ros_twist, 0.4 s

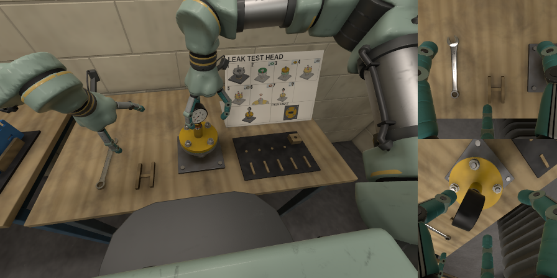R 457 -47 1055, 1 1 -100, -97 -26 -1, 96, tips 0 -56 147, 49 28 147, -48 28 147. L 478 216 1030, 48 0 -88, 43 -87 23, 142, tips 0 82 147, 71 -41 147, -71 -41 147. Base. Head -8 52. Camera 101 -9 1387, 61 -9 -79, -14 -99 0

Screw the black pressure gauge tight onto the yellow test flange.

right_twist: {linear: {x: -0.097, y: -0.045, z: -0.001}, angular: {x: 0.00, y: 0.00, z: 0.00}}
right_gripper: {position: 0.097}
right_thumb: {thumb_x: 0.000, thumb_y: 0.000, thumb_z: 0.000}
right_index: {index_x: 0.000, index_y: 0.000, index_z: 0.000}
right_middle: {middle_x: 0.000, middle_y: 0.000, middle_z: 0.000}
left_twist: {linear: {x: 0.000, y: -0.001, z: 0.000}, angular: {x: 0.00, y: 0.00, z: 0.00}}
left_gripper: {position: 0.142}
left_thumb: {thumb_x: 0.000, thumb_y: 0.000, thumb_z: 0.000}
left_index: {index_x: 0.000, index_y: 0.000, index_z: 0.000}
left_middle: {middle_x: 0.000, middle_y: 0.000, middle_z: 0.000}
cmd_vel: {linear: {x: 0.000, y: 0.000}, angular: {z: 0.000}}
head: {pan: 0.00, tilt: 0.00}
